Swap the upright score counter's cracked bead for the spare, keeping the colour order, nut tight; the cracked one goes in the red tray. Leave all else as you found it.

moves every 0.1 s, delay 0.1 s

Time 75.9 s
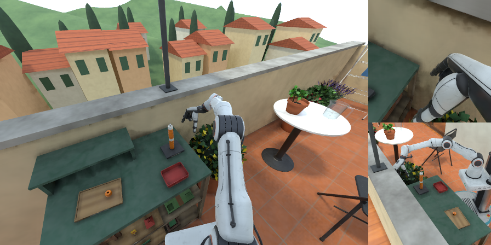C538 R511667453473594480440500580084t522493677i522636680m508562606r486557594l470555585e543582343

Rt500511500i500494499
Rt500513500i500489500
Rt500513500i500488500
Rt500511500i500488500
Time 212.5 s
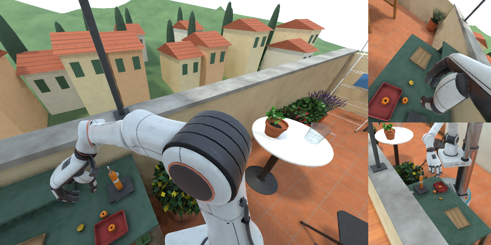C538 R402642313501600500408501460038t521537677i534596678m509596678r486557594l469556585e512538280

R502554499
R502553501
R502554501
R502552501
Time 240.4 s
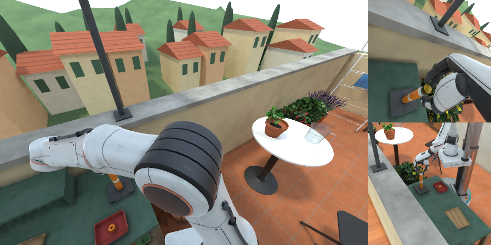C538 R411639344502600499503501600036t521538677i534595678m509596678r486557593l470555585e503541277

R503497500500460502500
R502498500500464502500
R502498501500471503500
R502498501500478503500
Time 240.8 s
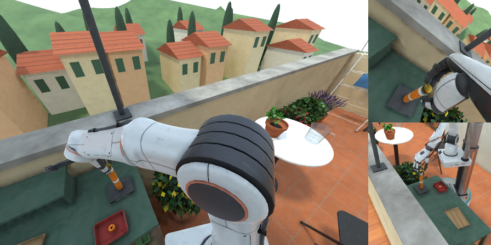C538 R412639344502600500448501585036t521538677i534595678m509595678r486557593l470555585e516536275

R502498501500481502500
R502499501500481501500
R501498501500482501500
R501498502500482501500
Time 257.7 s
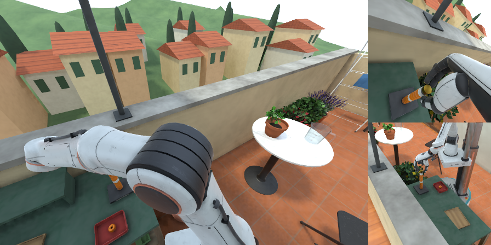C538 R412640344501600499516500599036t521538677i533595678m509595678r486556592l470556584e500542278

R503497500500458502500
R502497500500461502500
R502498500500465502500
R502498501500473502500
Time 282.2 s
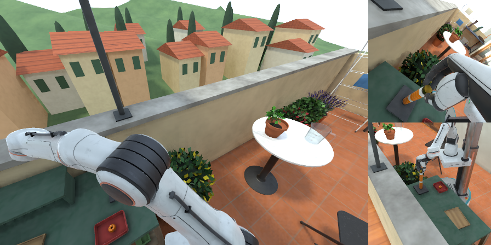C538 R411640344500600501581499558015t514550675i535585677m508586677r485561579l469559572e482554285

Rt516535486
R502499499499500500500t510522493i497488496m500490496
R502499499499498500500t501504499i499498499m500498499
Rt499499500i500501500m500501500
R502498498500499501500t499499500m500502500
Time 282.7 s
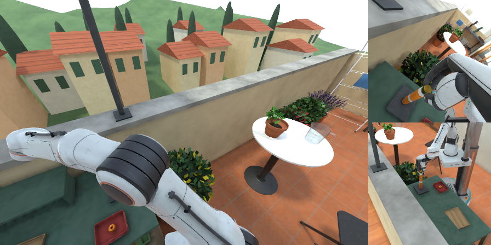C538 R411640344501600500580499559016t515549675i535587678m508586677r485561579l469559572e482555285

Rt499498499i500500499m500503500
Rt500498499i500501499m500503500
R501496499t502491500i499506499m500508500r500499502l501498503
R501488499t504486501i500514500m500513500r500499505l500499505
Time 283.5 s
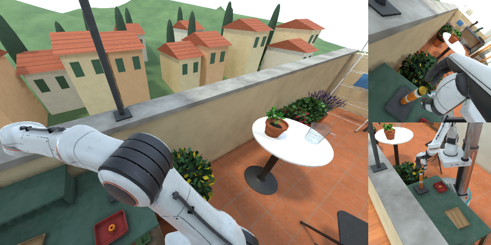C538 R412632343500600500581500559048t519533676i534604678m508601678r486557587l469555579e484553284

R524473484r500500503
R527474482500501499500r500500503
R525476484r500500501l500500501
R519483488
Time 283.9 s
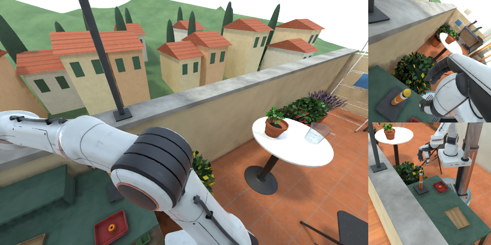C538 R421620338499600500581501558059t521526676i534607678m509607678r486558593l470555584e494545280

R512490493
hold
hold
R501500500
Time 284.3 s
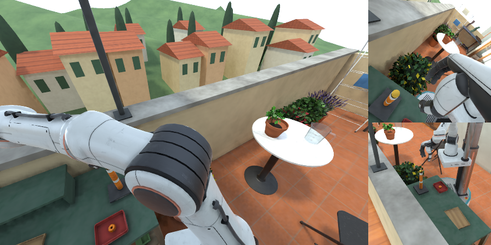C538 R426615334500600500582500558059t521526676i534607678m509607678r486557593l469555584e499542278

hold
hold
hold
hold
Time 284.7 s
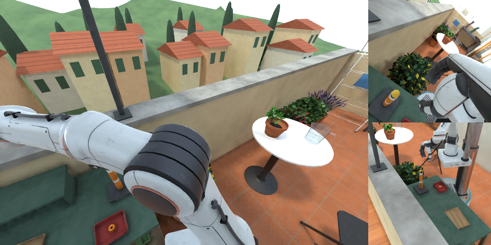C538 R426615335500600500582500558059t521526676i534607678m509607678r486557593l469555585e499543278

hold
hold
hold
hold
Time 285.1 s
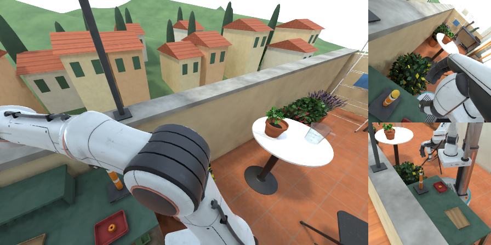C538 R426615334500600500582500558059t521526676i534607678m509607678r486557593l469555585e499543278

done
